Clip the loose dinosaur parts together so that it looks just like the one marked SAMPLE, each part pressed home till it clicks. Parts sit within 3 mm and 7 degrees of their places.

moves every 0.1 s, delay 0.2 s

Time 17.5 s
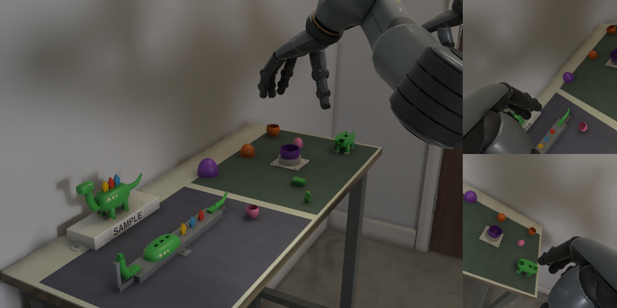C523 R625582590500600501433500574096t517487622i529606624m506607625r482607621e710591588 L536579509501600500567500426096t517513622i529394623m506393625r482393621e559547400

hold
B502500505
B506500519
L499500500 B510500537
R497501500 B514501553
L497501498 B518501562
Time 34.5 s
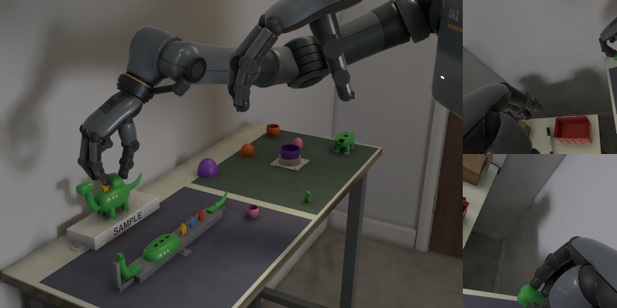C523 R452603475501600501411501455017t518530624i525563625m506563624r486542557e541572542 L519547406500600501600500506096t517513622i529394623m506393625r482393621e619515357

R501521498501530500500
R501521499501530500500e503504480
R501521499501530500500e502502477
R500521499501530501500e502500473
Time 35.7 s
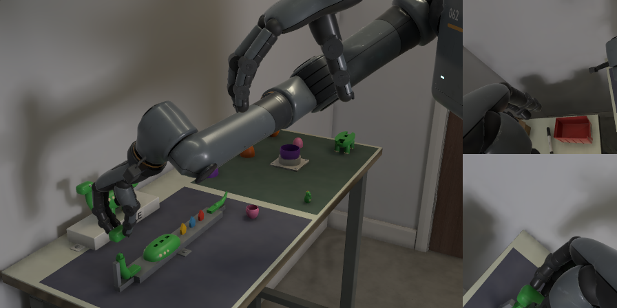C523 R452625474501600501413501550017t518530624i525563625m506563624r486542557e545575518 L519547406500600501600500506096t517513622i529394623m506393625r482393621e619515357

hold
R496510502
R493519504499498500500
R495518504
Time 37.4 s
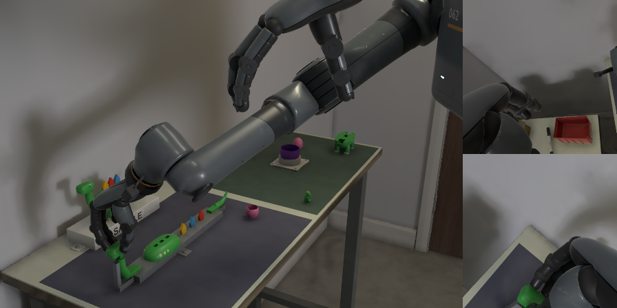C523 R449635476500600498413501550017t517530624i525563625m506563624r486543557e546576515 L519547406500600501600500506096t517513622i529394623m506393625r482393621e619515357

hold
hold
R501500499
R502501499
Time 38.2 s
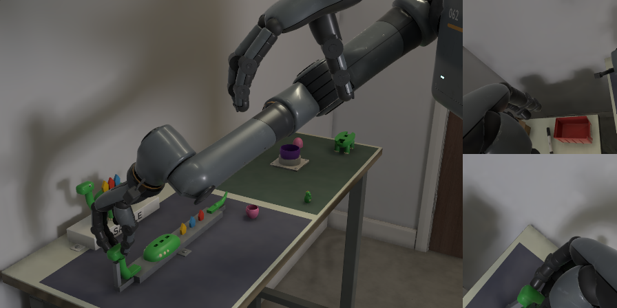C523 R449635476500600499413500550017t517530624i525563625m506563624r486543557e546576515 L519547406500600501600500506096t517513622i529394623m506393625r482393621e619515357

R500501501
R501501500
R501501500
R501502500
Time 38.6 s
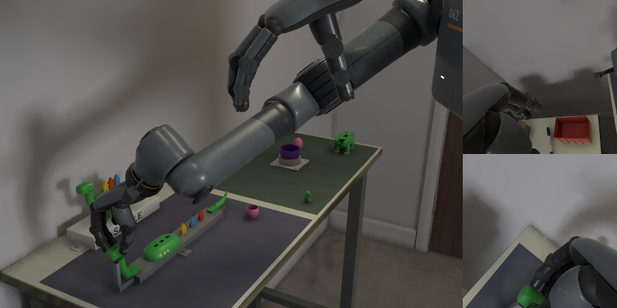C523 R449636476500600498413500550017t517530624i525563625m506563624r486543557e546576515 L519547406500600501600500506096t517513622i529394623m506393625r482393621e619515357

hold
R500502500
hold
hold
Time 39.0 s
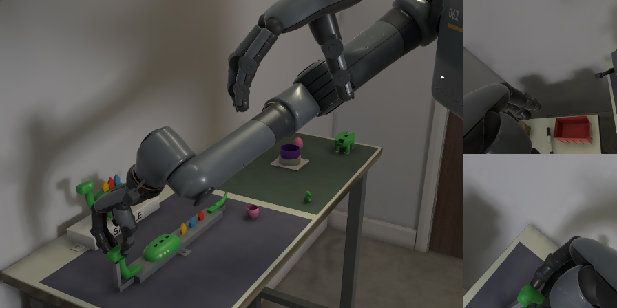C523 R449637476500600498413500550017t517530624i525563625m506563624r486543557e547576514 L519547406500600501600500506096t517513622i529394623m506393625r482393621e619515357

hold
R500500500t503528489i499485495m500487495r500499500
R500502500t505538482i498480492m500482491
R501504500i498479491
R501507500t505538482m500481491
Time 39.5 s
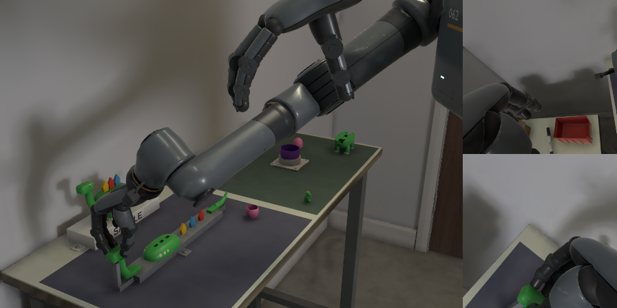C523 R449637476500600498413500550016t517531623i525563625m506563624r486543557e547576514 L519547406500600501600500506096t517513622i529394623m506393625r482393621e619515357

R501511500r500501500
R501515501i498479492
Re500499497
R500513502t506538481
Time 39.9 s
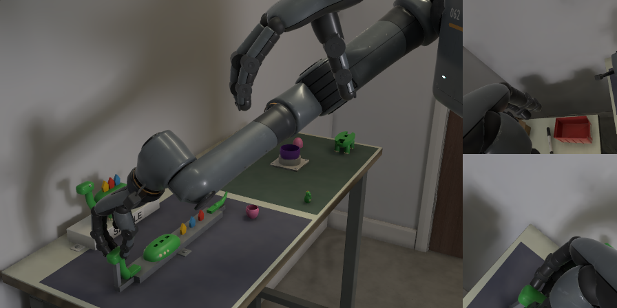C523 R449638475498600499413499550015t516531623i525563624m506563624r486543557e547575512 L520547406500600501600500506096t517513622i529394623m506393625r482393621e619515357

R499509502
R500504502
R500501501
R500499501
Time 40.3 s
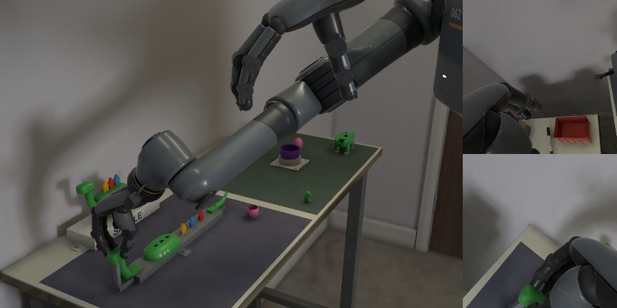C523 R449638475499600498413500550015t516531623i525563625m506563624r486543557e546575514 L519547406500600501600500506096t517513622i529394623m506393625r482393621e619515357

hold
hold
hold
hold
R500498500t505536483i498480492m500481491e497499505
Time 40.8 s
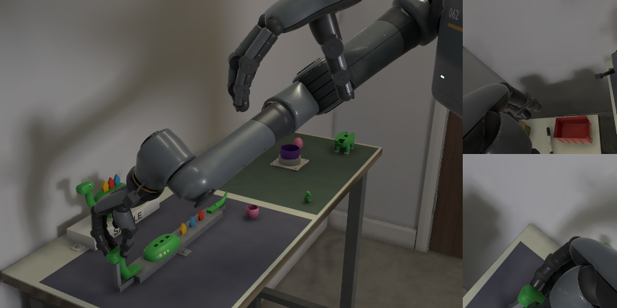C523 R449637476500600499413500550015t516531623i525563625m506563624r486543557e546575514 L519547406500600501600500506096t517513622i529394623m506393625r482393621e619515357

R500496500t505532486i499482494m500483493e497499506
R500493501t504530488i499484494m500485493e498499504
R500491500t504528489i499485495m500486494e499499504
R500486501t504526490
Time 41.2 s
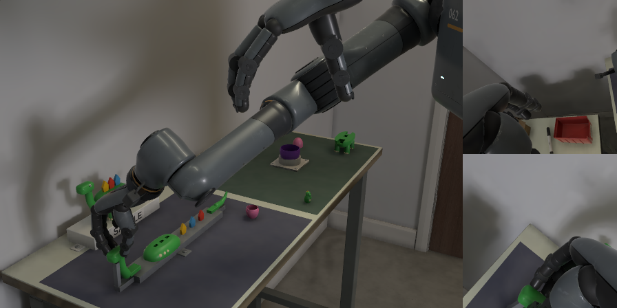C523 R449636476500600499413500550016t516531623i525563625m506563625r486543557e545575516 L518547406500600501600500506096t517513622i529394623m506393625r482393621e619515357

R502481503i499486495
R510478514t503525491m500487494
R519478526
R526485537t503524492i499487496
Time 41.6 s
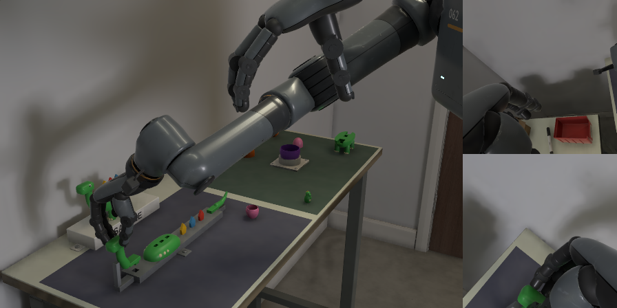C523 R450629476499600498413500550016t516531623i525563625m506563625r486543557e545577524 L519547406500600501600500506096t517513622i529394623m506393625r482393621e619515357

R530494541t503524491m500488495
R531498542499500499500e520519550
R531499542e522514548
R532499543t503524492
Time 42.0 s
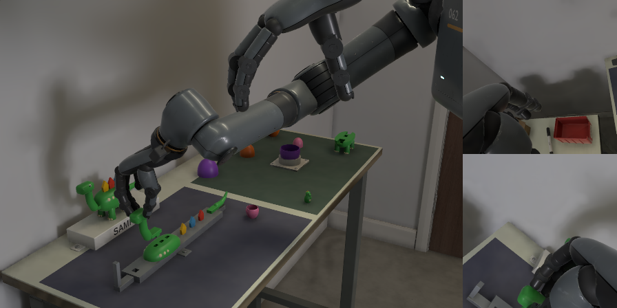C523 R463624492499600498413500549016t516530623i525563625m506563624r486543557e552587546 L519547407500600501600500506096t517513622i529394623m506393625r482393621e619515357

R532499542
R532499543
R532499543
R532499543500499499500e533499540
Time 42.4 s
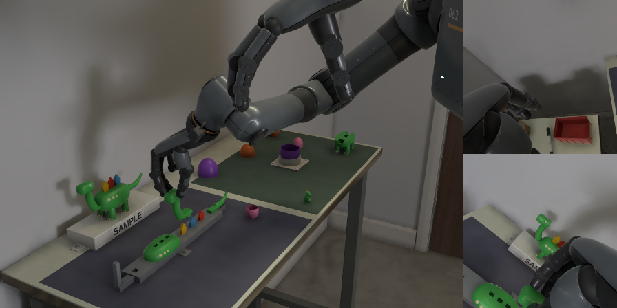C523 R477623510499600498413500549016t516530623i525563625m506563624r486543557e564591565 L519547406500600501600500506096t517513622i529394623m506393625r482393621e619515357

R531499542e535495540
R531499542e538492537
R532499542
R532499543
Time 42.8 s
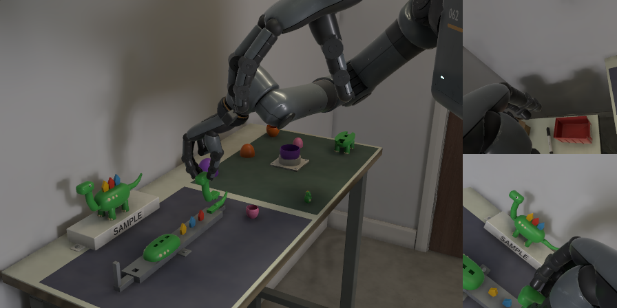C523 R491622529499600498412500548016t516530624i525563625m506563624r486543557e581590582 L519547406500600501600500506096t517513622i529394623m506393625r482393621e619515357

R531498543500500500500
R532498543
R532499543
R532498543
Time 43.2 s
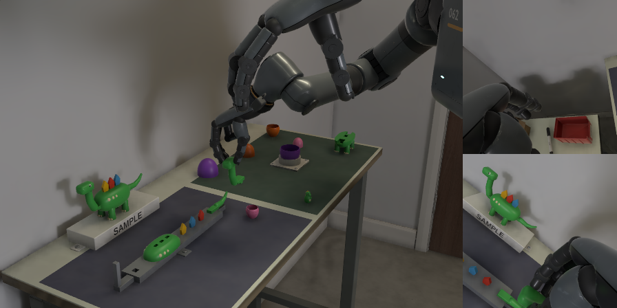C523 R506621547499600497412500547016t516530624i525563625m506563624r486543557e602582596 L519547406500600501600500506096t517513622i529394623m506393625r482393621e619515357

R532498543e550467516
R532499542e551469509
R533498542501500500500e553475500
R533498543
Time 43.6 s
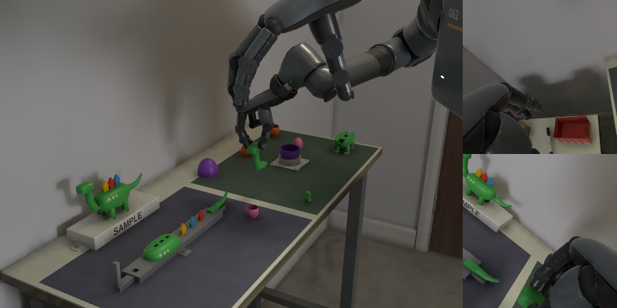C523 R520621566499600497412501547016t516530624i525563625m506563624r486543557e624569602 L519547406500600501600500506096t517513622i529394623m506393625r482393621e619515357

R533499543
R533499543501500499500
R533498543e546497476
R533498542e543512467
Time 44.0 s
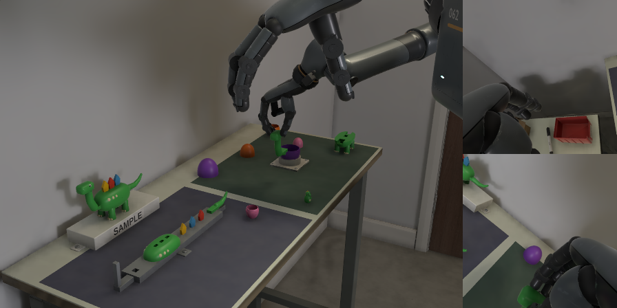C523 R534620584499600497411500546016t516530624i525563625m506563624r486543557e647560597 L519547406500600501600500506096t517513622i529394623m506393625r482393621e619515357

R533499541e536516465
R533499541e529516466
R533499541500499500500e521517468
R533499541e514517472
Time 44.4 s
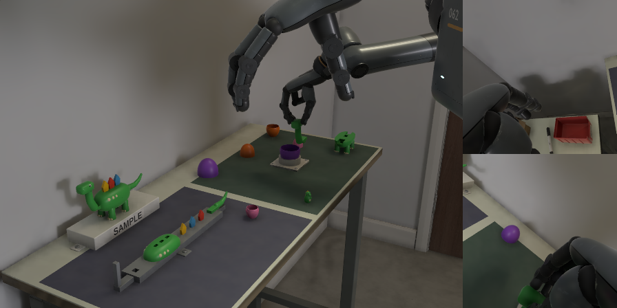C523 R549619602499600497411500546016t516530624i525563625m506563624r486543557e663566582 L519547406500600501600500506096t517513622i529394623m506393625r482393621e619515357

R532499541e507519476
R531500539501500499500e501522479
R529501535e495524482
R523505527500500499500e492523487
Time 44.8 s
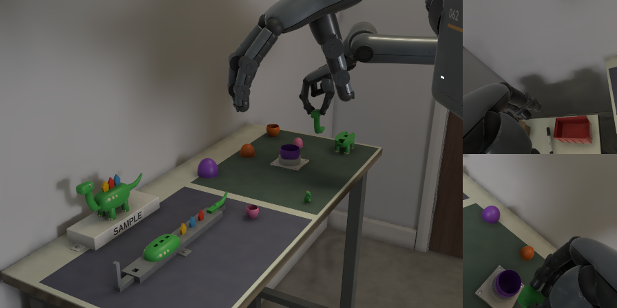C523 R563618620498600497411500545016t516530624i525563625m506563624r486543557e667574571 L519547406500600501600500506096t517513622i529394623m506393625r482393621e619515357

R514508517e492518492
R507506508e495510495
Re498503498
hold
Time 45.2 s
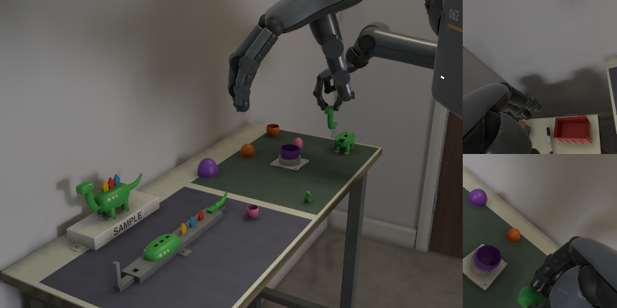C523 R571620631498600497411500545016t516530624i525563625m506563624r486543557e665582566 L519547406500600501600500506096t517513622i529394623m506393625r482393621e619515357

hold
R506505496e500508489
R512512492500500501500e499515477
R512514491500500502500e501512477
